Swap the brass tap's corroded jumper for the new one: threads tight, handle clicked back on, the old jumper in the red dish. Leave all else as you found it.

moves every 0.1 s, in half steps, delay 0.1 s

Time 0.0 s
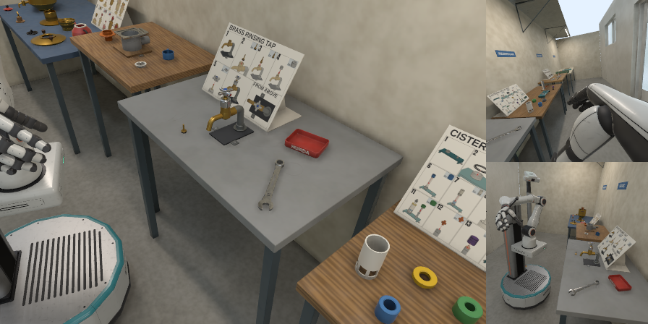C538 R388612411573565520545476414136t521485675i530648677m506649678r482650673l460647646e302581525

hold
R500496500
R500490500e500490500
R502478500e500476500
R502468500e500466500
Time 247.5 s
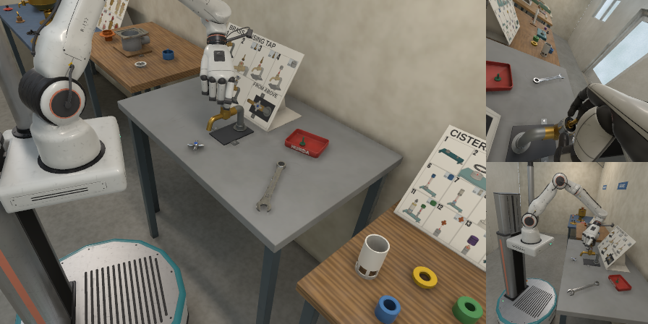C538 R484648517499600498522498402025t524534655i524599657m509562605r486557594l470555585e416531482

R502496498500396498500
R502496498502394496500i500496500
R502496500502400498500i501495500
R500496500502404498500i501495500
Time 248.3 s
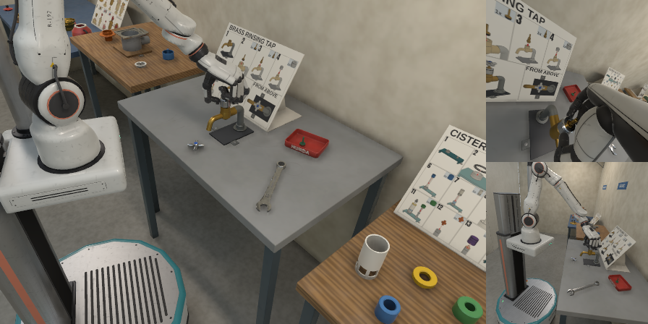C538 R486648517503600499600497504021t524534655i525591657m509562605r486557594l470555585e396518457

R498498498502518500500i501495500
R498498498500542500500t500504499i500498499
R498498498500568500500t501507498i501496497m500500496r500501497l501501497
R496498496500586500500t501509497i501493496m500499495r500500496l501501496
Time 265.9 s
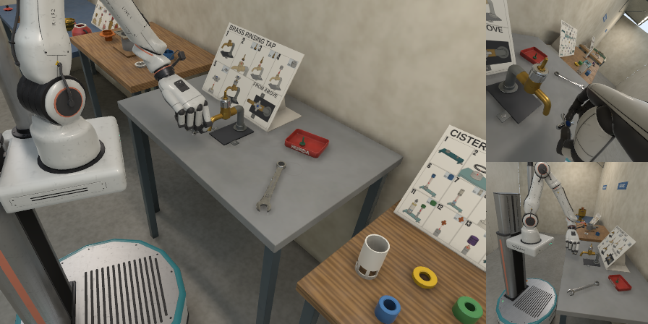C538 R460660497504600498581495442006t525547654i525585656m509564589r486560580l469559572e394518462

R548410519500456502500t501512495i502490495
R559414527500458500500t501513494i501488494
R563420531500460498500
R569430536500466498500
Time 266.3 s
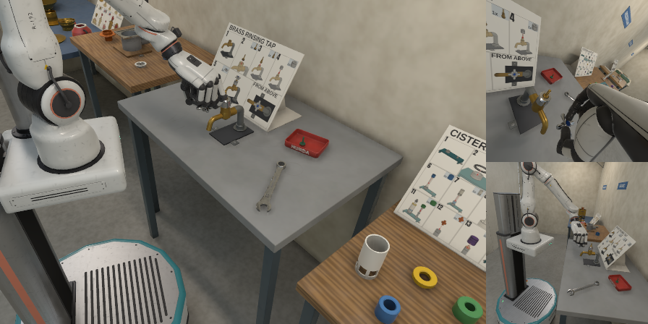C538 R471641502504600499596496472005t525548654i525585656m509564589r486560580l469559572e383516445

R571446538502474498500
R557474529502482498500
R538496519502488498500
R518504508
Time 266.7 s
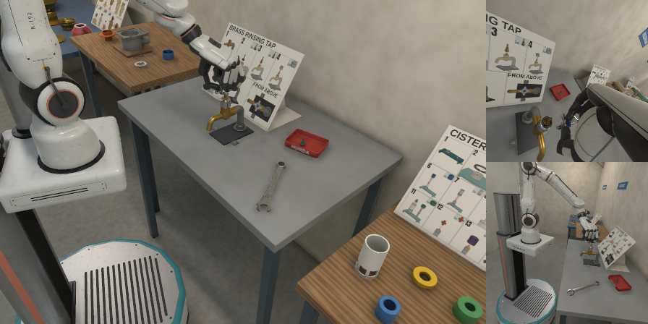C538 R484632509504600500599496490005t525548654i525585656m509564589r486560579l469559572e384516445

hold
R498500500
R498500500500500498500
hold
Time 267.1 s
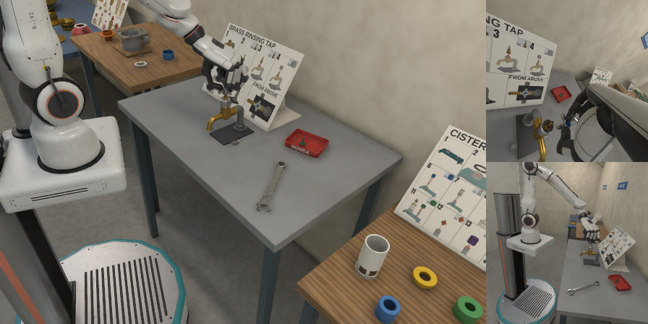C538 R485633510504600500600496491005t525548654i525585656m509564589r486560579l469559572e386516447

hold
R498498518494504498500
R497498536488506496500
R499502540488506496500
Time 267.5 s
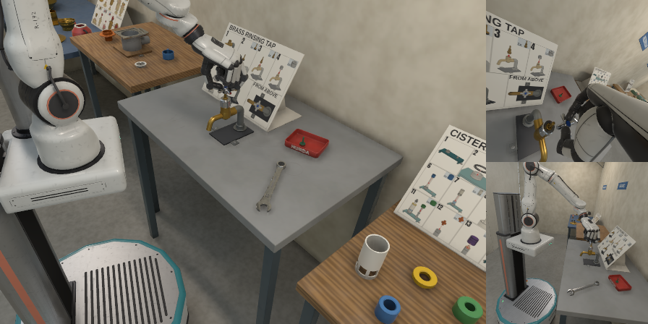C538 R485633512506600497599494490005t525548654i525585656m509564589r486560579l469559572e387516448

R499506528490504496500
R500504512
R498502502
hold
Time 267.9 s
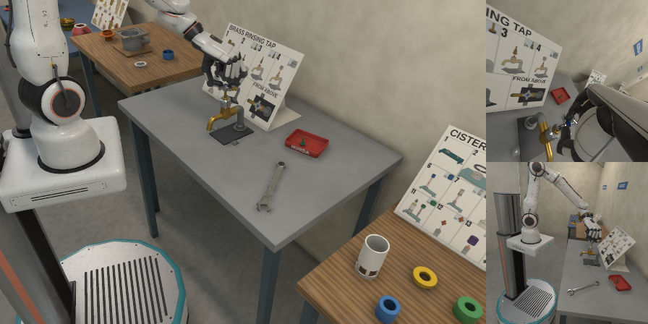C538 R485634517508599491599491487005t525548654i525585656m509564589r486560579l469559572e392517455

hold
Rt502515492i503487493
R500502498t502519490i503483491
R500506498t503520490
R500510498t503521490i504481491
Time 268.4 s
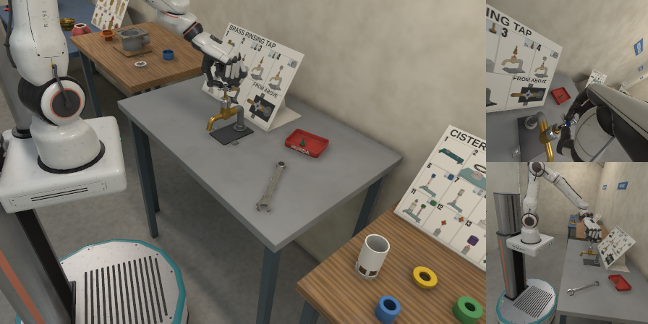C538 R485634517508599491599491488005t525548654i525585656m509564589r486560579l469559572e392517455

R500510498
R498508498
R500508498
R500508498
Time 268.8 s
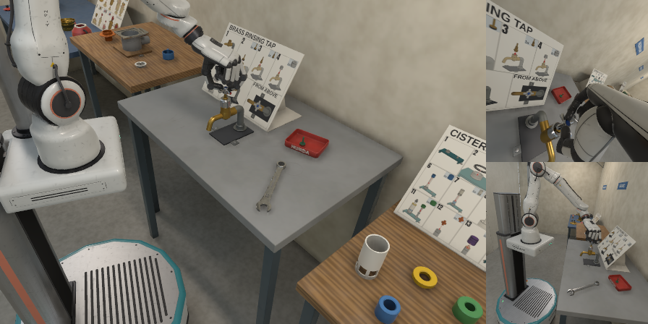C538 R485636517508599491599491488004t525549654i527584657m509564589r486560579l469559572e393517456

R500508498
R500510500
R500514500
R500514498t503521490i502481490
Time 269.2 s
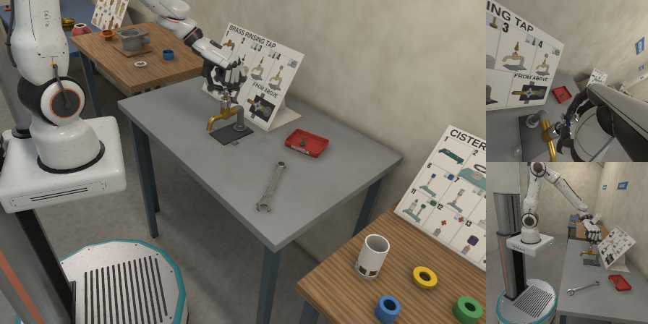C538 R485638517508599492599491488004t525549654i528584656m509564589r486560580l469559572e393517457

R500518498
R500520500498500502500
R502524500t502520491
R502526502
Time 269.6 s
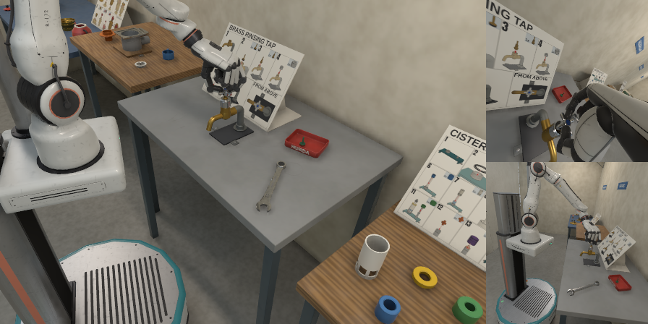C538 R485639517508599492599491487003t525549653i530583656m509564589r486560579l469559572e393517457

R502530502
R502500502498500502500
hold
R502502502498498500500
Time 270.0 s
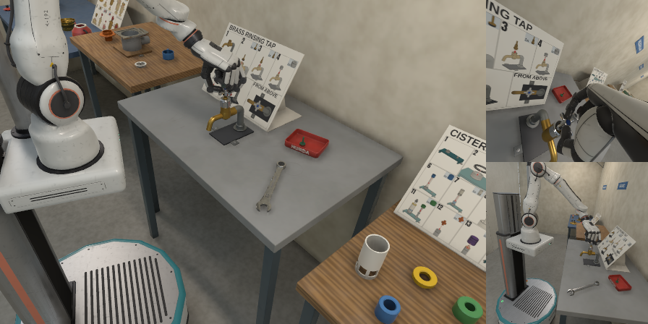C538 R485638517508599493599491486003t525549653i531583656m509564589r486560579l469559572e393517457

hold
hold
hold
R502500502498498502500
R502498502t502519492i498483491
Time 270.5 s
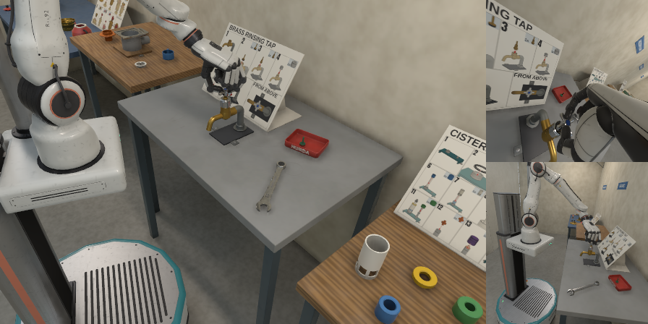C538 R485638517508599492599491487003t525549654i531583656m509564589r486560579l469559572e393517456

R502496502t502518492i498484491
R500496500498500500500t503517493i500485492
R500494496
hold
